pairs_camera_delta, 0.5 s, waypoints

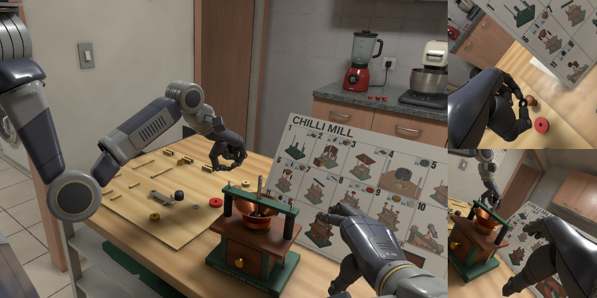R 172 166 527, -19 43 88, 3 -90 44, 96, tips 15 -12 123, 21 106 124, 4 106 125, -13 107 122, -28 104 102. L 11 55 848, -3 91 41, -84 20 -50, 5, tips 17 -32 106, 18 -61 108, 6 -44 64, -10 -42 57, -22 -41 53. Base. Camera 1392, 3 -92 -40

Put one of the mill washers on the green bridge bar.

R: position x=+0 y=+0 z=+0 rotation rx=-0.1 ry=+0.0 rz=+0.0 | L: position x=+0 y=-5 z=-117 rotation rx=-0.3 ry=-6.3 rz=-2.3 grip=-5 thumb thumb_x=+0 thumb_y=-3 thumb_z=-1 index index_x=+0 index_y=+4 index_z=-1 middle middle_x=+0 middle_y=+0 middle_z=+0 ring ring_x=+0 ring_y=+0 ring_z=+0 little little_x=+0 little_y=+0 little_z=+0 | base forward=+0 left=+0 turn_left=+0.0
